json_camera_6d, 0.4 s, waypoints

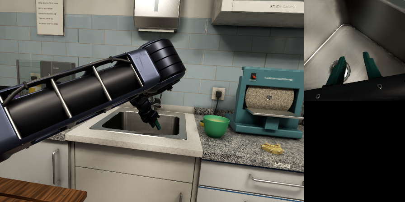R 23 146 1103, 41 73 55, 68 15 -72, 38. Camera 499, 6 -98 -19
{"arm": {"position": [0.023, 0.146, 1.103], "rotation": [0.607, -0.665, 0.434, 0.680, 0.152, -0.717], "gripper": 0.038}}

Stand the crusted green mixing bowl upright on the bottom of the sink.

{"arm": {"position": [0.149, 0.064, 1.014], "rotation": [0.583, -0.682, 0.440, 0.673, 0.102, -0.733], "gripper": 0.038}}
